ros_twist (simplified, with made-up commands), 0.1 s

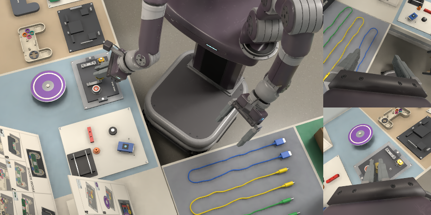R 431 -185 74, 36 -62 -70, -88 -48 -2, 12. L 342 285 105, 65 -14 -74, -28 -96 -7, 94. Base. Camera 938 395 1521, -34 -21 -92, -61 79 4

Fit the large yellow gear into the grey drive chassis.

right_twist: {linear: {x: -0.105, y: -0.041, z: -0.018}, angular: {x: 0.02, y: 0.01, z: -0.05}}
right_gripper: {position: 0.000}
left_twist: {linear: {x: 0.000, y: 0.000, z: 0.000}, angular: {x: 0.00, y: 0.00, z: 0.00}}
left_gripper: {position: 0.094}
cmd_vel: {linear: {x: 0.000, y: 0.000}, angular: {z: 0.00}}
